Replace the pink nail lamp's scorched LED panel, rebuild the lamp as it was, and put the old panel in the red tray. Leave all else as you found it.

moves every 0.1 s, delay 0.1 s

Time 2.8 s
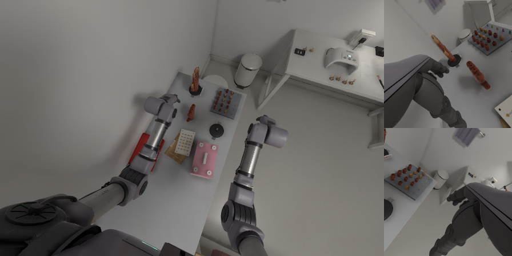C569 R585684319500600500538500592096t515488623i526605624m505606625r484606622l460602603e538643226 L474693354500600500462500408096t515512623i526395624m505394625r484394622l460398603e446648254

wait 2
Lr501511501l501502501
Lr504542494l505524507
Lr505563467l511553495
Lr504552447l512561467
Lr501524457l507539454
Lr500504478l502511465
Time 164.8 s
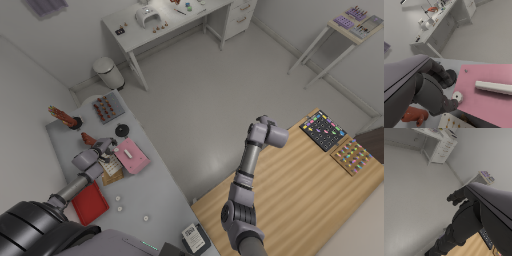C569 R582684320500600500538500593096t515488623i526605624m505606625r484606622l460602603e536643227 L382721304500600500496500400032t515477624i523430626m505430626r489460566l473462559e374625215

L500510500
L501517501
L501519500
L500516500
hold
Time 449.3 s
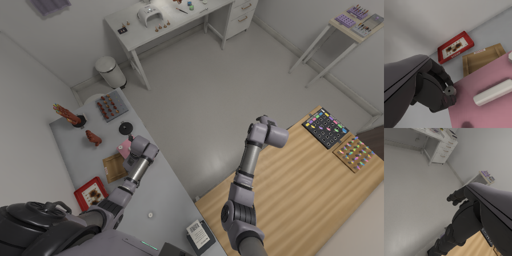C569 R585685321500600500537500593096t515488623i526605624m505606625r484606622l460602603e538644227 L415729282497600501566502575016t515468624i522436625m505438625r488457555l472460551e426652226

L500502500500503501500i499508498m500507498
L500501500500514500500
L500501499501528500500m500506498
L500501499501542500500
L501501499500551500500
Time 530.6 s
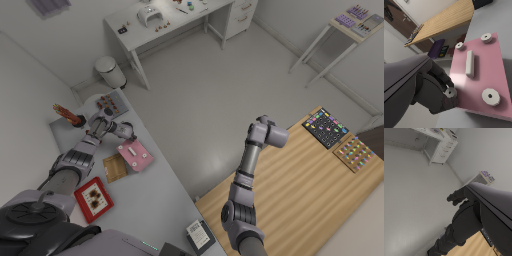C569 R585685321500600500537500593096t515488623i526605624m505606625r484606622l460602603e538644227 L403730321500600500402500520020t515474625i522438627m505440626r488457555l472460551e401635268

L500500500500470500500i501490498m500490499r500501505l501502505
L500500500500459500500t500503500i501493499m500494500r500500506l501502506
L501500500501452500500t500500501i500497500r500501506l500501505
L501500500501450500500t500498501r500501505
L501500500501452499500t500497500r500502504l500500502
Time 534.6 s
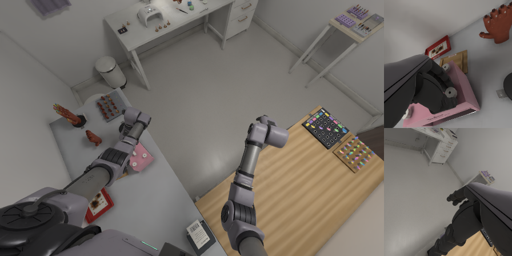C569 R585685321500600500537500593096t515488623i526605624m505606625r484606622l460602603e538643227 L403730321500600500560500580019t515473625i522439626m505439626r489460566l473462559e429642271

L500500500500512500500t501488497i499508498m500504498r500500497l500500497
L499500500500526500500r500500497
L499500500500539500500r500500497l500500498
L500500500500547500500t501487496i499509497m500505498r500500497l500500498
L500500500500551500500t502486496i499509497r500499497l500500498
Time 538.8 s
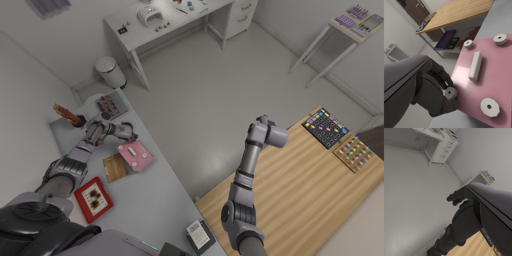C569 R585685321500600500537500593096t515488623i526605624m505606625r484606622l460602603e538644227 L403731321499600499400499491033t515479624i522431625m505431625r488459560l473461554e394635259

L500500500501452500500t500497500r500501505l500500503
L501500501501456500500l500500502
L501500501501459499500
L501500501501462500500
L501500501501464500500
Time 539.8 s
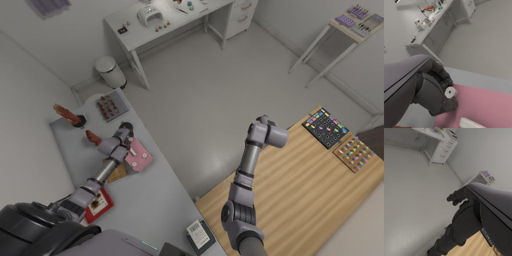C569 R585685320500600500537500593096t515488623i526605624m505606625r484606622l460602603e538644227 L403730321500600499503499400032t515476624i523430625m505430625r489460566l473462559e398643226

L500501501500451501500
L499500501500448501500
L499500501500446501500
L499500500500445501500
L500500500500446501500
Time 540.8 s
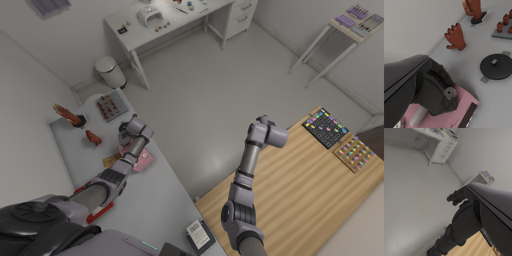C569 R585685321500600500537500593096t515488623i526605624m505606625r484606622l460602603e538644227 L403731321501600501592499539032t515476624i523430625m505430625r489460566l473462559e427648256

L500499499498471500500
L501499500499486500500
hold
hold
hold
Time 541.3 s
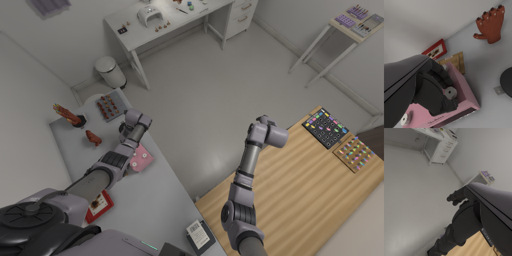C569 R585685320500600500537500593096t515488623i526605624m505606625r484606622l460602603e538644227 L403731320500600500568500574032t515476624i523430625m505430625r489460566l473462559e429643268

hold
Lt500499500i500502500m500501500
Lt500496500i500505500m500505500
hold
Lt500496500i500505500m500505500
Lt500496500i500505500m500505500
Lt500496500i500505500m500505500
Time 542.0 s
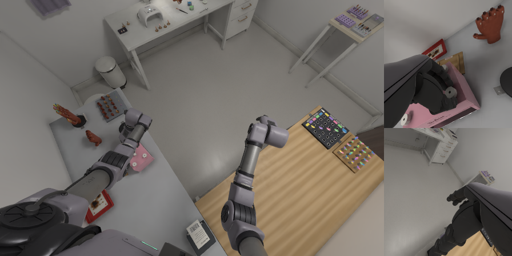C569 R585685321500600500537500593096t515488623i526605624m505606625r484606622l460602603e538644227 L403730321500600500568500574023t515473624i522435625m505435625r489460566l473462559e429643268

Lt500501500i500505500m500505500
Li500501500m500505500
Lt501494499i500503499m500501499
Lt501487497i500505498m500502498r500500497l500500498
L500500501500502500500m500502498
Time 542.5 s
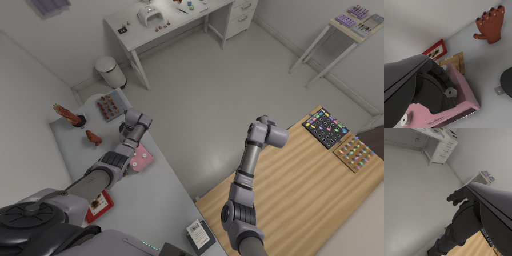C569 R585685321500600500537500593096t515488623i526605624m505606625r484606622l460602603e538643227 L403730321500600500568500574018t515472624i522438626m505440625r489460566l473462559e429643268

L499500500500514500500t501490497m500504498r500500497l500500497
L499500500500528500500t501490497i499507498m500505498r500500497
L499500500500541500500l500500498
L499500501500549500500t501488497r500500497l500500498
L499500501501554500500t501487497i499507498m500505498r500499497l500500498
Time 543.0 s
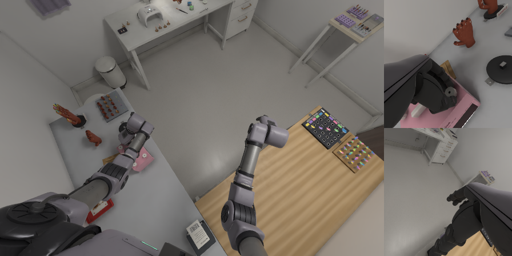C569 R585685321500600500537500593096t515488623i526605624m505606625r484606622l460602603e538644227 L403731321501600499594500535016t515470624i522439625m505440625r489460561l473462556e428648258

L500500501501555500500t501485496i499508498m500506498l500499498
L500500500501556500500r500499497l500499498
L500500500501555500500r500499498l500499498
L500500500501554500500l500499498
L500500500501554499500
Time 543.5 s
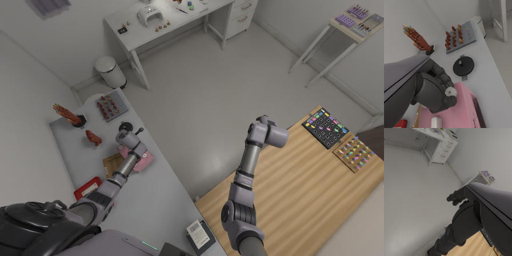C569 R585685321500600500537500593096t515488623i526605624m505606625r484606622l460602603e538644227 L403731321499600499579500439016t515470624i522439626m505440625r488458557l473461552e416650233

L500500500500552499500r500499499l500499499
L500500500500550499500
L500500500501546499500
L500500500501539499500
L500500500500535499500
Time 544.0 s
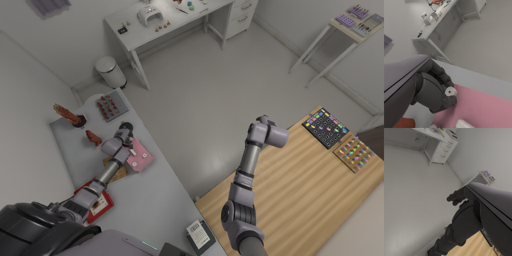C569 R585685321500600500537500593096t515488623i526605624m505606625r484606622l460602603e538644227 L403731321499600500500500400016t515470624i522439626m505440625r488457556l472460551e399644225

L499500500499535499500
L500500500499536500500
L500500499500536500500
L500500499499538499500
L500500499499541499500
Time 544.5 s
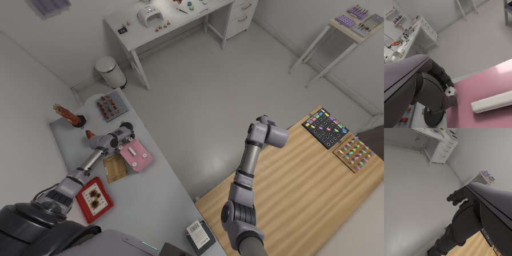C569 R585685321500600500537500593096t515488623i526605624m505606625r484606622l460602603e538644227 L403731321499600500440500420015t515470624i522439626m505440625r488457556l472460551e388637234

L500500500499544499500
L500500500499549499500
L500500499499551500500
L500500499499545500500
L500500500499535500500
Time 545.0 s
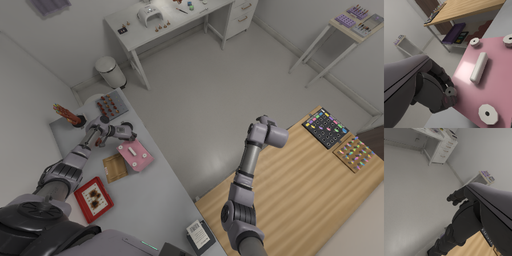C569 R585685321500600500537500593096t515488623i526605624m505606625r484606622l460602603e538644227 L403731321499600501400499493015t515470624i522439626m505440625r488457556l472460551e392635256

L500499500498520500500
hold
L500500499499501500500
hold
hold
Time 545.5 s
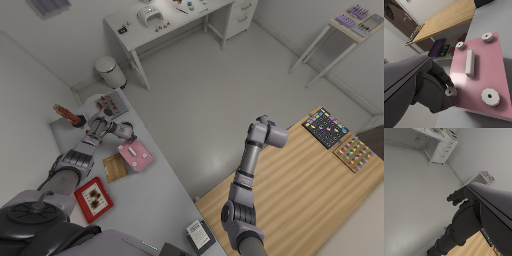C569 R584685321500600500537500593096t515488623i526605624m505606625r484606622l460602603e538644227 L403731321500600501402500518015t516470624i522439626m505440625r488457556l472460551e400635267

Lt500490497i500506498m500504498
Lt500497499i500502499m500501499
Lt500501500i500499500m500499500
hold
Li500499500m500499500
Lt500501500i500499500m500499500
Lt500503500i500496500m500496500
L500499500t500502500i500498500m500497500r500500501l500500501
L500493500t500504500i500495500m500494500r500501502l500501502
L500485501t500506500i501493500m500492500r500501505l500501504
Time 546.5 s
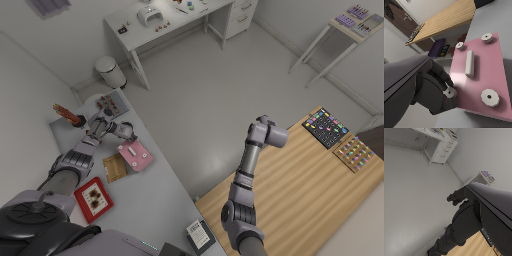C569 R585685321500600500537500593096t515488623i526605624m505606625r484606622l460602603e538644227 L403730320500600500402500518024t515474624i522434626m505435625r488457556l472460552e400635267

L499475500t500509500i501491500m500490500r500502506l500502505
L500468500t500511500i501490500m500490500r500502506l500501505
L500465500t500511500i501490500m500489500r500501505l500501504
L500466500t500512500i501489500m500489500
L500473499t500512500i501489500m500489500r500500502
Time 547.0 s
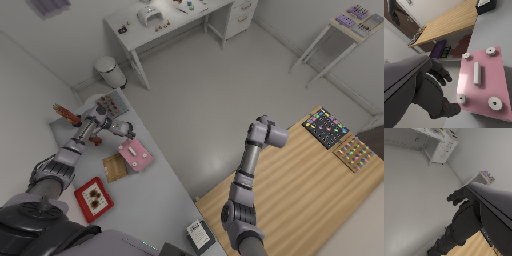C569 R585685321500600500537500593096t515488623i526605624m505606625r484606622l460602603e538644227 L403715321499600500402499518052t515487624i523420626m505420625r489460564l473462558e388631258

L500482499t500507500l500500501
L501491500
hold
Lm500499500
hold
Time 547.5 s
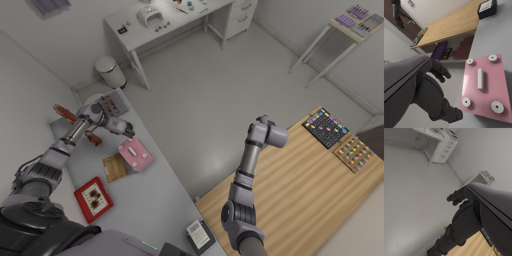C569 R585685321500600500537500593096t515488623i526605624m505606625r484606622l460602603e538644227 L404708320500600500402500518070t515496624i524411626m505411625r489460566l473462560e381627255

hold
hold
hold
hold
hold
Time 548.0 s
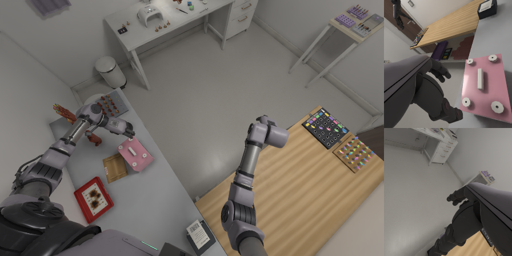C569 R585685321500600500537500593096t515488623i526605624m505606625r484606622l460602603e538644227 L404708320500600500402500518070t515496624i524411626m505411625r489460566l473462560e381627255

hold
hold
hold
hold
hold
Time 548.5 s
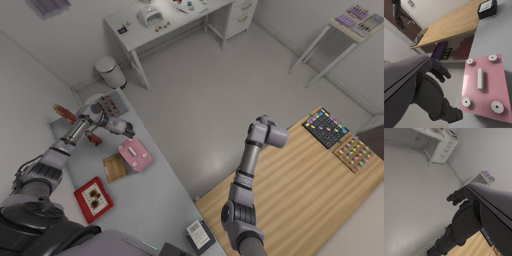C569 R585685321500600500537500593096t515488623i526605624m505606625r484606622l460602603e538644227 L404708320500600500402500518070t515496624i524411626m505411625r489460566l473462560e381627255

done
